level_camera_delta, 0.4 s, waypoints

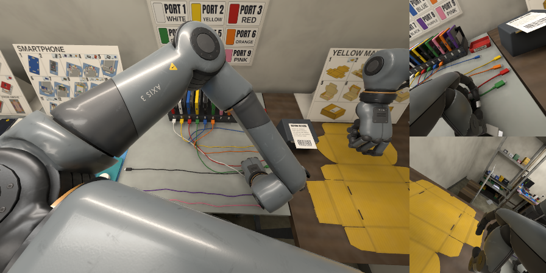R 465 411 234, 9 100 0, -11 1 -99, 13, tips 17 26 108, 26 67 109, 6 44 75, -13 40 67. L 192 576 191, 21 98 2, 21 -3 -98, 10, tips 17 -27 108, 26 -64 108, 6 -44 75, -13 -40 67. Base. Head 18 58. Camera 576, 0 84 54, 100 0 0

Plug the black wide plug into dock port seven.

R500500500500500500501t500500500i500500500m500500500r500500500 L483502504508500500501t499500501i500499502m500500500r500500500 B500500500 E500500
